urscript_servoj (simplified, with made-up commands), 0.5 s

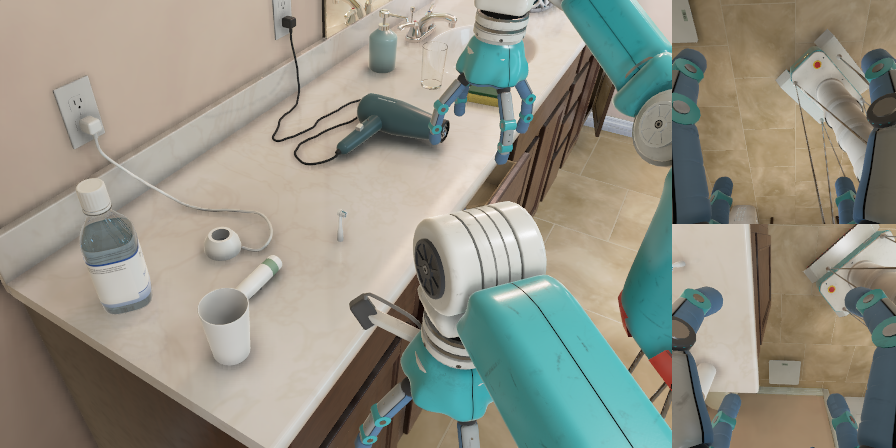R joints 19 108 15 131 -55 101 136, 255 -377 313, 2 0 -100, -6 100 0, 109, tips 0 -61 123, 61 0 124, 0 61 124, -61 0 124. L joints 94 19 -65 83 -87 98 -7, 417 -30 216, 0 0 -100, 0 -100 0, 126, tips 0 73 123, 73 0 123, 0 -73 123, -73 0 123. Torso joints 508. Camera 563 228 691, -14 -76 -63, -98 19 -1
right: servoj([0.3336, 1.8765, 0.2632, 2.2804, -0.9614, 1.7675, 2.3764])
right: rq_move(34)
right: set_thumb([0.000, -0.061, 0.123])
right: set_index([0.061, 0.000, 0.124])
right: set_middle([0.000, 0.061, 0.124])
right: set_ring([-0.061, 0.000, 0.124])
left: servoj([1.6472, 0.3280, -1.1381, 1.4445, -1.5153, 1.7125, -0.1216])
left: rq_move(0)
left: set_thumb([0.000, 0.073, 0.123])
left: set_index([0.073, 0.000, 0.123])
left: set_middle([0.000, -0.073, 0.123])
left: set_ring([-0.073, 0.000, 0.123])
set_torso([0.508])

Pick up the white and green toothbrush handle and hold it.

right: servoj([-0.0215, 1.6141, 0.4066, 2.3792, -1.3651, 1.7199, 1.9945])
right: rq_move(94)
right: set_thumb([0.000, -0.049, 0.123])
right: set_index([0.042, 0.000, 0.123])
right: set_middle([0.000, 0.042, 0.123])
right: set_ring([-0.042, 0.000, 0.123])
left: servoj([1.6450, 0.3271, -1.1398, 1.4430, -1.5170, 1.7106, -0.1233])
set_torso([0.509])
